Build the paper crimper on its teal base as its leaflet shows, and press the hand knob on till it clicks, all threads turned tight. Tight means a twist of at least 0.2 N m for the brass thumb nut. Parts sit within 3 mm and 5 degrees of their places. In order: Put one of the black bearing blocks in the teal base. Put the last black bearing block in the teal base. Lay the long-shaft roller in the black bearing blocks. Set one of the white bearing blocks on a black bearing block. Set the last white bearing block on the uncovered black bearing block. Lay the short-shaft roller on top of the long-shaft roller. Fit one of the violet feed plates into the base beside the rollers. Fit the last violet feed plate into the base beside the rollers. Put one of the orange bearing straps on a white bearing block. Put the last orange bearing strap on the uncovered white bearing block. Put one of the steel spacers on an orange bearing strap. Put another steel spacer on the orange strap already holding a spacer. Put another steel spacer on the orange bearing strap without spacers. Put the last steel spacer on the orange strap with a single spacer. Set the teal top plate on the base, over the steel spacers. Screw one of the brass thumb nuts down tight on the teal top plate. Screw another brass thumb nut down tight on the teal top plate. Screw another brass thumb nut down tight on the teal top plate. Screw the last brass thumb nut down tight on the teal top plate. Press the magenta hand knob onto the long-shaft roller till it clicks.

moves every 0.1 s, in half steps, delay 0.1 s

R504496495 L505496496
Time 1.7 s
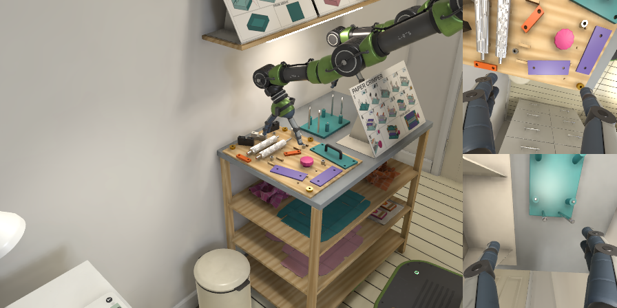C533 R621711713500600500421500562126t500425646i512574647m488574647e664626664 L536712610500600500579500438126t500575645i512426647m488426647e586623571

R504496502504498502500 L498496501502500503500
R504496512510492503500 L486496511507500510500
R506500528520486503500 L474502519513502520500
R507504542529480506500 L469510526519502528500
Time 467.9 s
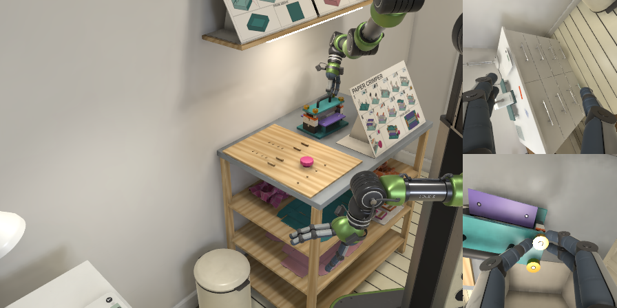C533 R604720717502600503552496585019t500481646i512517647m488517647e614639646 L542719463424564499564576501126t500575645i512426647m488426647e659666465

R498498499502642501500t500515494i500489496m500489496
R500498500502642501500i500492497
R500496500500642503500t500514495i500490497m500490497
R500496500500642503500t500513495i500492497m500491497
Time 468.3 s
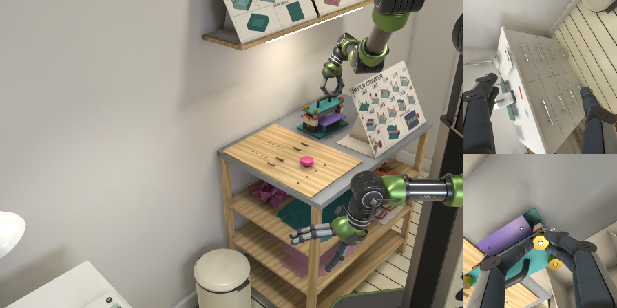C533 R604720717505600501597495522015t500483644i512515646m488515646e616651633 L542719463424564499564576501126t500575645i512426647m488426647e659666465

R503496500502642501500t500509497i500494498m500494498
R503496500502644501500
R503498500503644500500t500511496m500493497
R501498498503636500500t500512496i500493498m500491497
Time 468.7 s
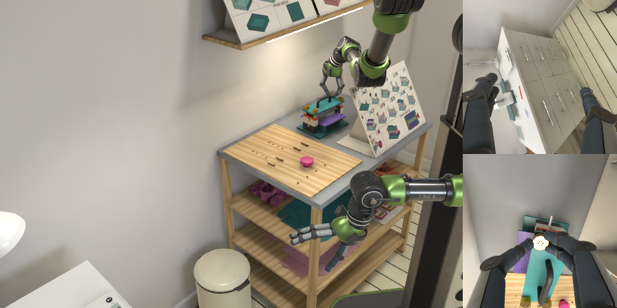C533 R604720717504600496583495444015t500483645i512514646m488515646e615659622 L542719463424565499564576501126t500575645i512426647m488426647e659666465

R501498498503596500500
R498498496500460500500t500512495i500495498m500487495
Rt500512496i500497499m500484495
hold
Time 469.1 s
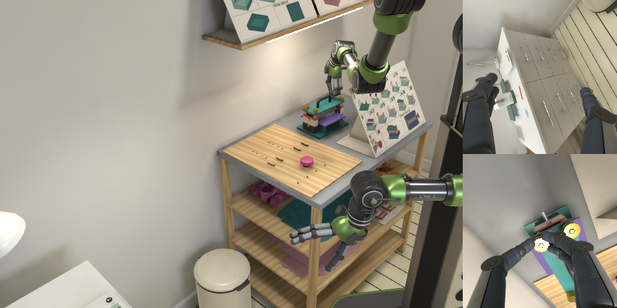C533 R605720718501600495533495406013t500484644i512510645m488518647e613662617 L542719463424564499564577501126t500575645i512426647m488426647e659666465

hold
Rm500487495
R497498492499486502500t500506498i500498499m500493498
R492498488499474502500t500500499i500499500m500499500
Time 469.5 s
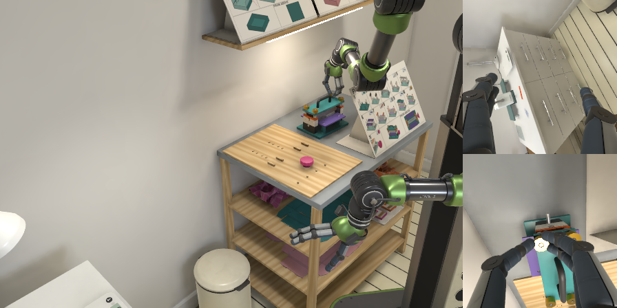C533 R605719718503600496558495419013t500484645i512511645m488517647e614661619 L542719463424564499564576501126t500575645i512426647m488426647e659666465

R490498487499448502500t500499500i500501500m500501500
R490498487500418500500t500498500i500503500m500503500
R492498488500396500500t500498500i500503500m500504500
R494500489499382502500t500496500i500507500m500505500
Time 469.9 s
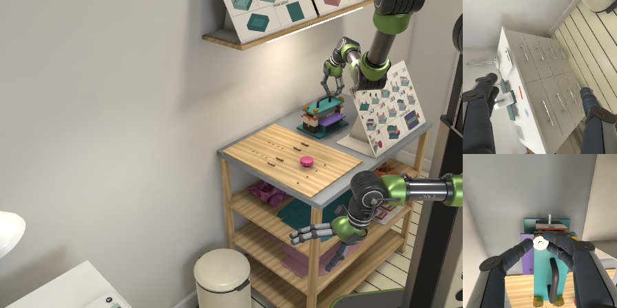C533 R604719717503600497576496435018t500481645i512514646m488518647e615660621 L542719463424564499564576501126t500575645i512426647m488426647e659666465

R497500492499378502500t500495500i500507500m500503499
R498498496499378502500t500497500i500507500
R498498496499400504500t500499500i500505500
R500500497497438503500i500501500
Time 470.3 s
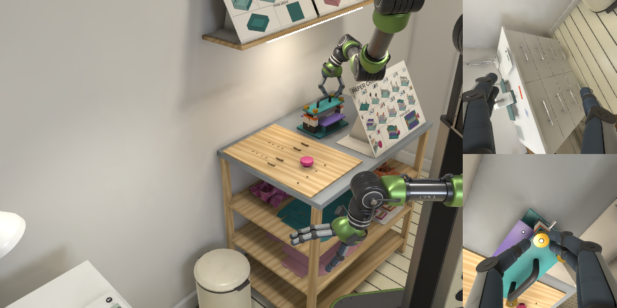C533 R603720716505600500599495489028t500477645i512521646m488522647e616654630 L542719463424564499564576501126t500575645i512426647m488426647e659666465

R500502497499472502500
hold
Ri500499500
hold
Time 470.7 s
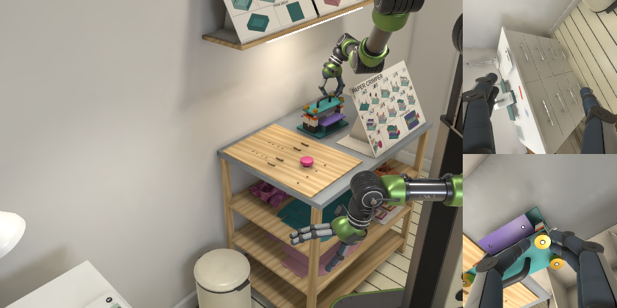C533 R603720716504600501597496524029t500476645i512523646m488522646e616650635 L542719463424564499564576501126t500575645i512426647m488426647e659666465

hold
hold
hold
R501500498
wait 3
R502500501500506500500t500504500i500496500m500495500
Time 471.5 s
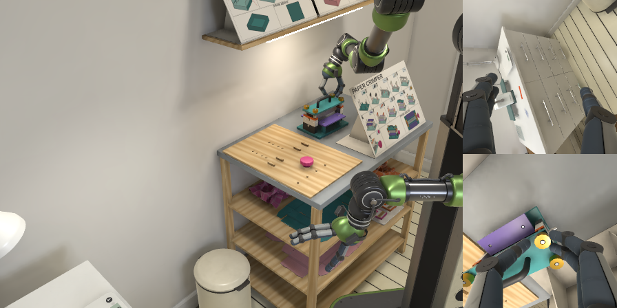C533 R603720716504600501597496524029t500476645i512523646m488522646e616650635 L542719463424564499564576501126t500575645i512426647m488426647e659666465

R505500504500512500500
Rt500504500i500496500
R504500501501508498500t500504500i500496500m500495500
R501498498501506498500t500504500i500496500m500495500
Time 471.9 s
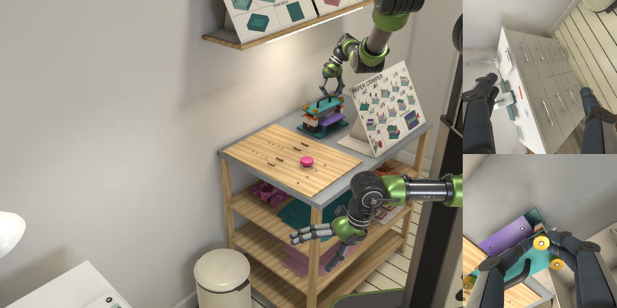C533 R603720717504600500598496520022t500480645i512519646m488518646e617650635 L542719463424564499564576501126t500575645i512426647m488426647e659666465

R501498498501508498500t500504500i500496500m500495500
R500500497500516500500t500499500i500495500m500501500
R498500499500524500500t500505498i500496499m500495498
R500500500500534500500t500517493i500488495m500486494
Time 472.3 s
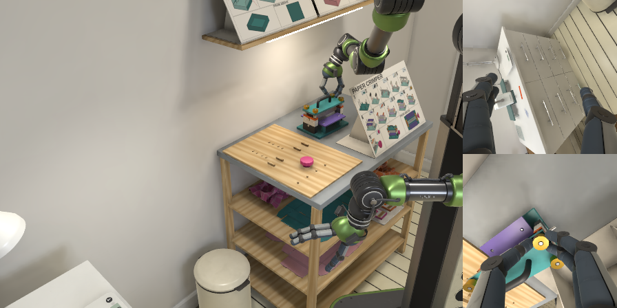C533 R604720717504600500599496515017t500482646i512517647m488516647e617651634 L542719463424564499564576501126t500575645i512426647m488426647e659666465

R500500500500540500500t500527486i500480491m500477490
R500498500502544501500t500529484i500478489m500476489
R501498498502548501500m500476489
R501496498502548501500i500478490
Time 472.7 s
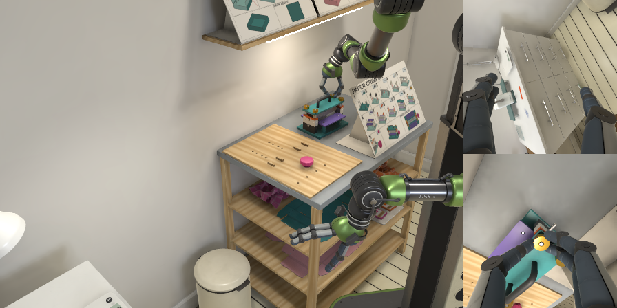C533 R603720717504600499600496494013t500485644i512515646m488515646e616653631 L542719463424564499564576501126t500575645i512426647m488426647e659666465

R501496498500548500500
R501496498500538500500
R501498498500530500500
R501498498500522500500
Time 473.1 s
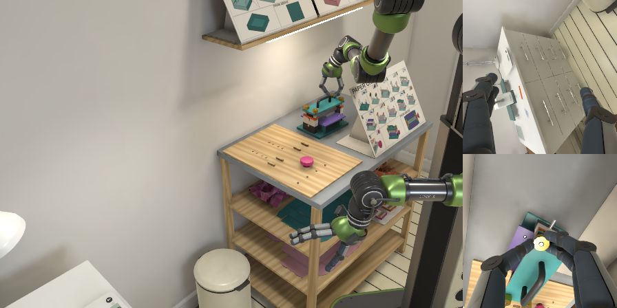C533 R604720717504600498595496469013t500485644i512515646m488515646e616656627 L542719463424564499564576501126t500575645i512426647m488426647e659666465

R500498497500492500500
hold
hold
hold
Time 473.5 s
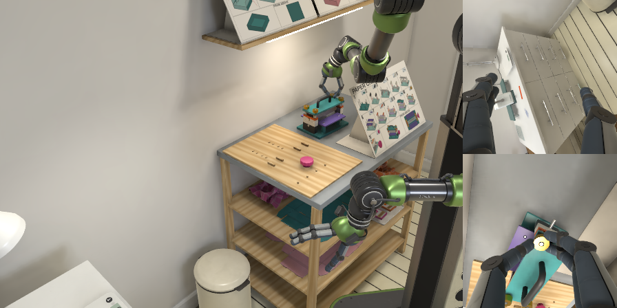C533 R603720717504600498595496469013t500485644i512515646m488515646e616656627 L542719463424564499564576501126t500575645i512426647m488426647e659666465

hold
R501498498500510500500
R501496498502516501500
hold
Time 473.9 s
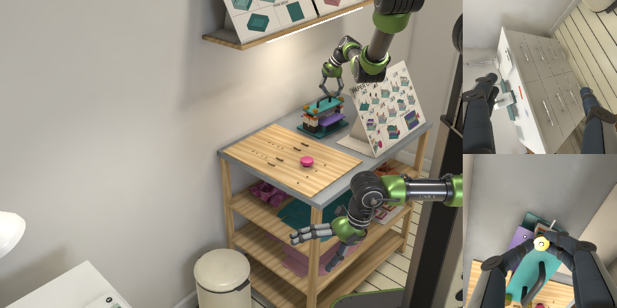C533 R603720717504600498594495468013t500485644i512515646m488515646e616656627 L542719463424564499564576501126t500575645i512426647m488426647e659666465

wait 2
R501498498500504500500
Rt500527486m500475488
hold
R500496497t500514494i500489496m500487495
Rt500500499i500499500m500499500
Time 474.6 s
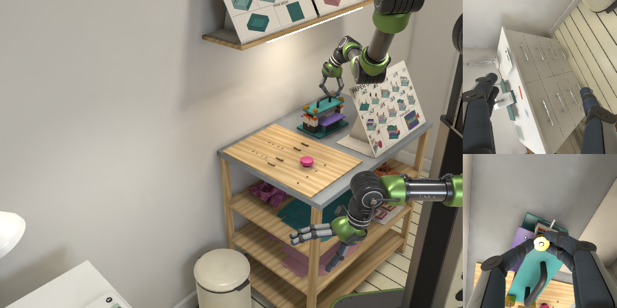C533 R604720717504600498593496464013t500485644i512515646m488515646e616657626 L542719463424564499564576501126t500575645i512426647m488426647e659666465

Rt500499500i500501500m500501500
R500496497t500498500i500503500m500502500
R501486496t500497500i500504500m500503500
R500470494t500492501i500509500m500509500
R496450483t500490501i500510500m500510500
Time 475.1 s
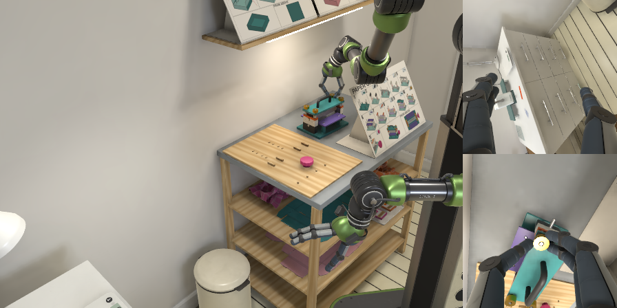C533 R604720717504600498593496463019t500481644i512517646m488518647e616657626 L542719463424564499564576501126t500575645i512426647m488426647e659666465

R486434461t500493501i500508500m500507500
R474428435i500504500
R465430415i500501500
R462436404
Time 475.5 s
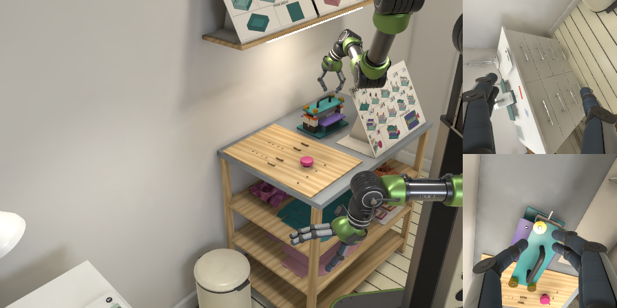C533 R601710713503600498593496463037t500472645i512527646m488527647e615660620 L542719463424564499564576501126t500575645i512426647m488426647e659666465

R462442406
R467452419
R474468438
R483482459
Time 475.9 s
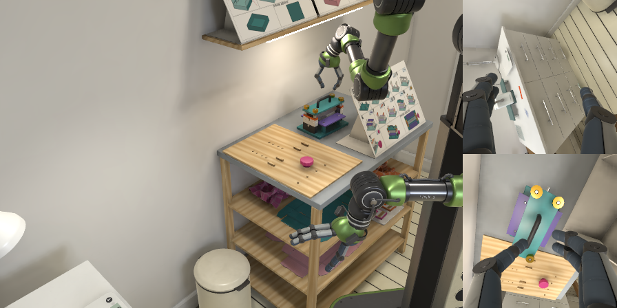C533 R596701699504600499593496463038t500472645i512527646m488527647e613666608 L542719463424564499564576501126t500575645i512426647m488426647e659666465

R493490478
hold
hold
hold
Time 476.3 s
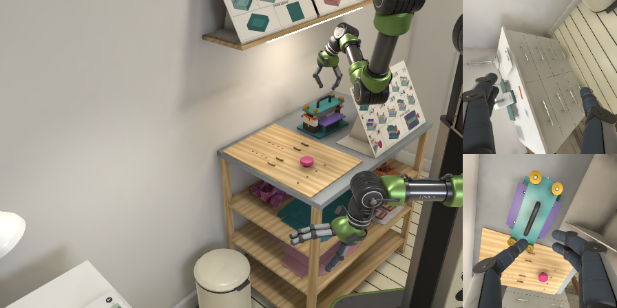C533 R593698693504600498593496463038t500472645i512527646m488527647e613667605 L542719463424564499564576501126t500575645i512426647m488426647e659666465

B499499500
B494495500
B484487500
R504500501 B472479501
B462471501
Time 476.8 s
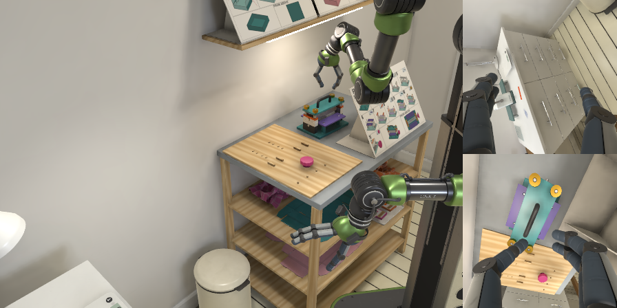C533 R595698694504600498593496463038t500472645i512527646m488527647e616667608 L543719465424565499565576501126t500575645i512426647m488426647e662666468

B456466501
B453464501
B454465501
B458468500
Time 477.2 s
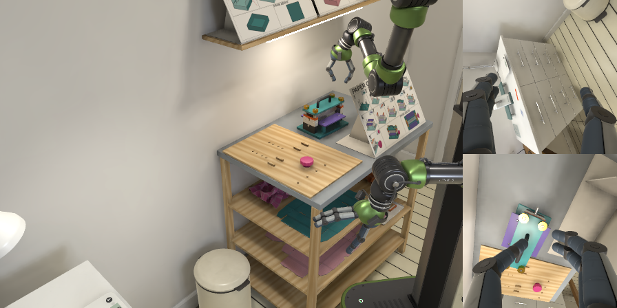C533 R613698711503600498593496463038t500472645i512527646m488527647e632667623 L562718481423564499564577501126t500575645i512426647m488426647e679666483

B466474500
B476481501
B487489501
hold
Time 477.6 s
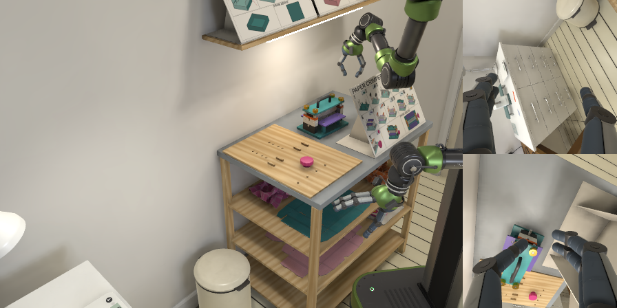C533 R626698724503600498593496463038t500472645i512527646m488527647e646667636 L576718494423564498564577501126t500575645i512426647m488426647e693666497

hold
hold
hold
hold
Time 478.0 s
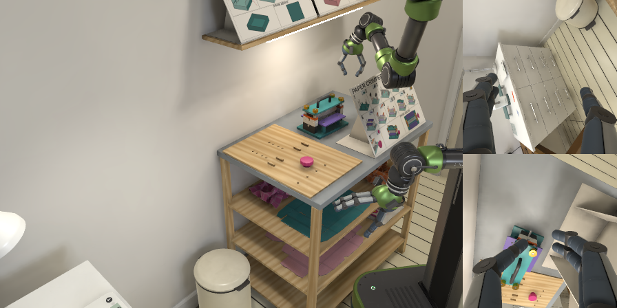C533 R626698725504600498593496463038t500472645i512527646m488527647e647667637 L576719495424564498564576501126t500575645i512426647m488426647e694666498

hold
hold
hold
hold
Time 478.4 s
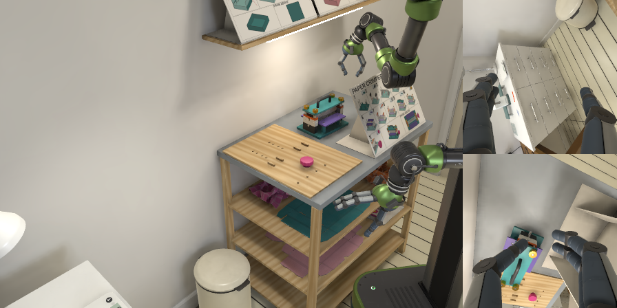C533 R627698725504600498593496463038t500472645i512527646m488527647e647667638 L577719496424564498564577501126t500575645i512426647m488426647e694666498

R495494490502492501500t500495500i500504500m500504500
R489492485505484504500t500487500i500512500m500512500
R479492476510476506500t500486500i500513500m500513500
R468494464516468509500t500490500
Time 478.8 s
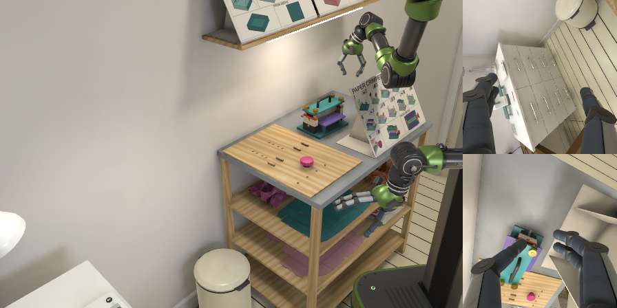C533 R625698724503600499594497467046t500468645i512531647m488531647e647667637 L576719495424565498564576501126t500575645i512426647m488426647e694666498

R459500453521464510500
R453502448522460508500
R450504445523458507500
R450506445522456506500
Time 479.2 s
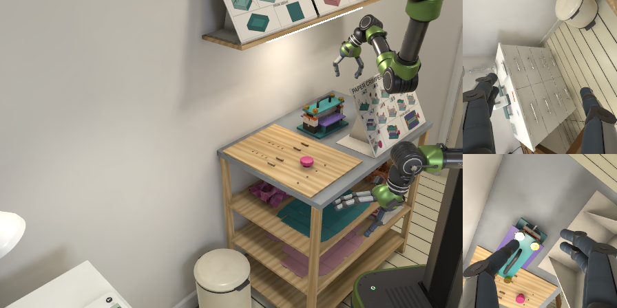C533 R620697719498600508598503483065t500458645i512540646m488540647e647670629 L577719495424564498564576501126t500575645i512426647m488426647e694666498

R452508445523456504500
R454510446521456503500
R455510448520456499500
R457512449518456497500
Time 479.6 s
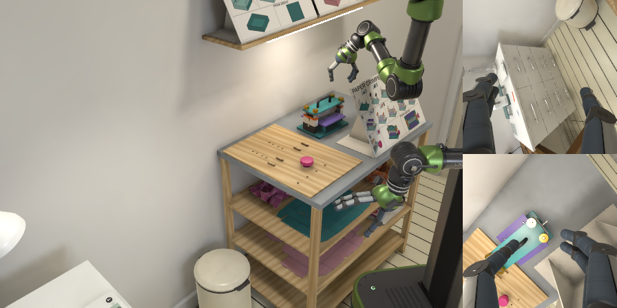C533 R611699711492598520599506509065t500458645i512540646m488540647e647672619 L576719495424564498564576501126t500575645i512426647m488426647e694666498

R458512450518456495500
R461514450518456492500
R463514452516456490500
R464516453516456488500
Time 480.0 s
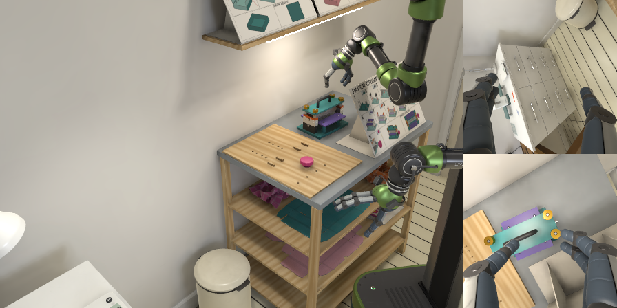C533 R603701701488595529593500537065t500458645i512540646m488540647e648672612 L576719495424564498564576501126t500575645i512426647m488426647e694666498

R466516457515456486500
R469516457514456483500
R470516461513456482500
R472516459514458481500
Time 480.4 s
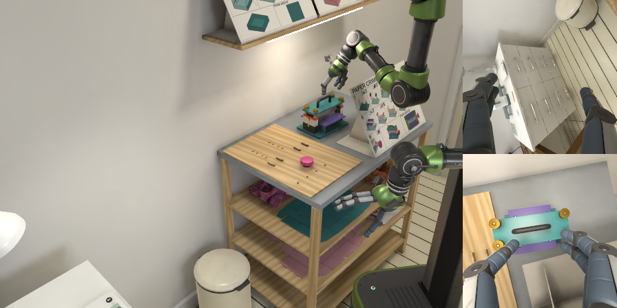C533 R598703695487593534582490556065t500458645i512540646m488540647e649672608 L576719495424564498564576501126t500575645i512426647m488426647e694666498

R475518462513458479500
R475518462513458479500
R478516465514458478500
R478516465514460478500
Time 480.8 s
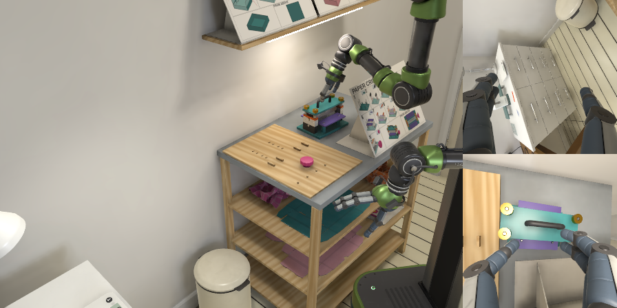C533 R592707688489591539561475575065t500458645i512540646m488540647e649672606 L576719495424564498564576501126t500575645i512426647m488426647e694666498

R481518464514462475500
R481518464514462475500
R482518466515462473500
R484518467517462475500
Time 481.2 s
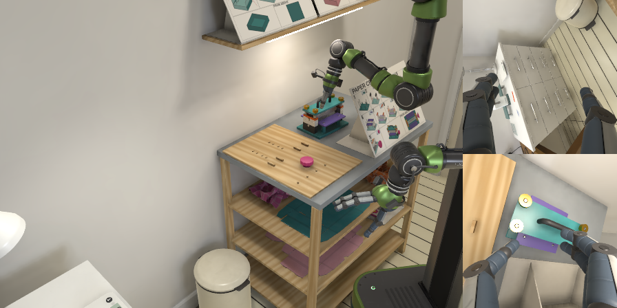C533 R589710682492589545538461584065t500458645i512540646m488540647e650672605 L576719495424564498564576501126t500575645i512426647m488426647e694666498

R484518467517462475500
R484518467517462475500
R484516467518464473500
R485516468518464473500
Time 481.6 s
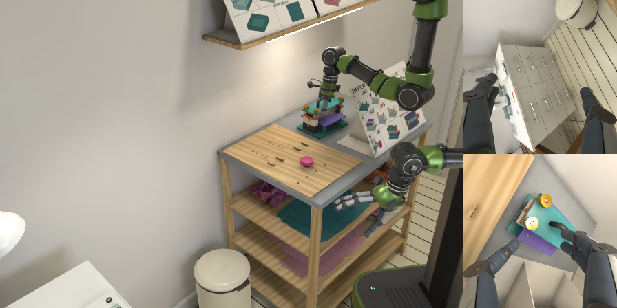C533 R585713677495585552512449585065t500458645i512540646m488540647e652672604 L576719495424565498564576501126t500575645i512426647m488426647e694666498

R486516467520464475500
R488518468521464473500
R488518468521464473500
R489516470520468475500
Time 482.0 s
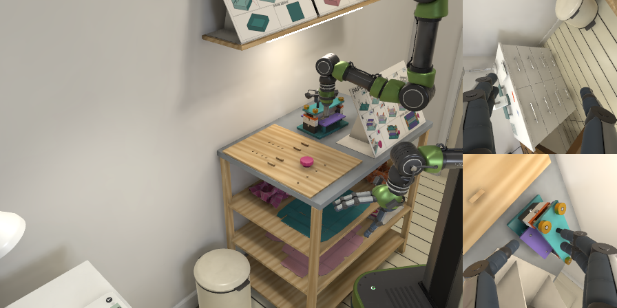C533 R583716672496580560486440578065t500458645i512540646m488540647e653672604 L576719495424565498564576501126t500575645i512426647m488426647e694666498

R493510478514476483500
R495504488
hold
hold
